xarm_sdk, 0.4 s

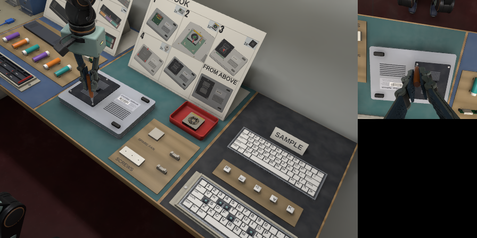R 465 -12 114, -1 0 -100, -40 92 1, 11. Base. Camera 21 -596 739, 59 35 -73, 59 -80 9
arm.set_servo_cartesian([464.9, -12.5, 113.6, 179.6, -0.2, -156.7])
arm.set_gripper_position(70)
base.move(0.0, 0.0, 0.0)

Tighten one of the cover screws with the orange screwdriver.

arm.set_servo_cartesian([464.5, -11.4, 119.5, 179.5, -0.1, -149.7])
arm.set_gripper_position(37)
base.move(-0.2, 0.1, 0.0)
